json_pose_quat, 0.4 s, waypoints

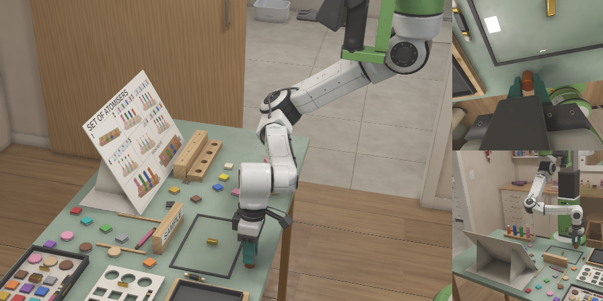R 613 364 834, 0 0 -100, 6 -100 0, 26. Base. Camera 307 1515 1804, 27 -83 -49, -95 -32 2
{"arm": {"position": [0.613, 0.364, 0.834], "rotation": [0.000, 0.999, 0.032, 0.001], "gripper": 0.026}, "base": [0.000, 0.000, 0.000]}

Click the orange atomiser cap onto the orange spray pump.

{"arm": {"position": [0.613, 0.364, 0.844], "rotation": [0.001, 1.000, 0.030, 0.001], "gripper": 0.000}, "base": [0.001, 0.000, 0.000]}
